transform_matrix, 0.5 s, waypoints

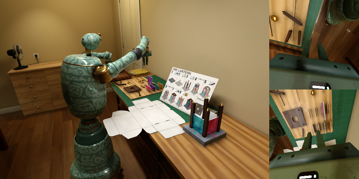R 618 -62 261, 0 0 -100, 98 -21 0, 18. L 386 243 130, -1 0 -100, -99 15 1, 26. Base. Camera -399 -1267 660, 54 75 -39, 79 -60 -6
right matrix: 0.208 0.978 0.000 0.618 0.978 -0.208 -0.003 -0.062 -0.003 0.000 -1.000 0.261; gripper: 0.018
left matrix: -0.149 -0.989 -0.006 0.386 -0.989 0.149 0.003 0.243 -0.002 0.006 -1.000 0.130; gripper: 0.026
base: 0.000 0.000 0.000

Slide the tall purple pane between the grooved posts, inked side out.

right matrix: 0.200 0.980 -0.006 0.619 0.980 -0.200 0.000 -0.062 -0.002 -0.006 -1.000 0.260
left matrix: -0.149 -0.989 -0.006 0.386 -0.989 0.149 0.006 0.243 -0.005 0.007 -1.000 0.130
base: 0.041 0.022 0.001
